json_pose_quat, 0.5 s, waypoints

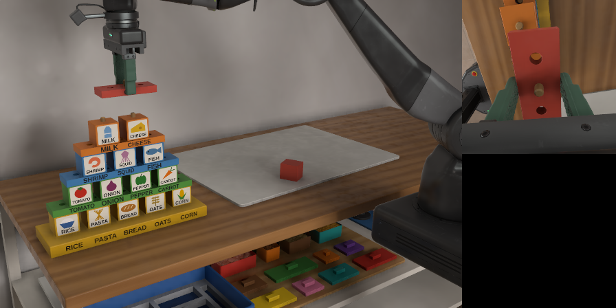R 508 535 310, 0 0 -100, 100 -5 0, 47. Base. Camera -519 956 541, 78 -53 -33, -55 -83 1
{"arm": {"position": [0.508, 0.535, 0.310], "rotation": [0.002, 0.724, 0.690, -0.001], "gripper": 0.047}, "base": [0.000, 0.000, 0.000]}

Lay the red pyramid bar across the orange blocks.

{"arm": {"position": [0.491, 0.561, 0.283], "rotation": [-0.002, 0.707, 0.707, 0.000], "gripper": 0.037}, "base": [0.000, -0.001, 0.000]}
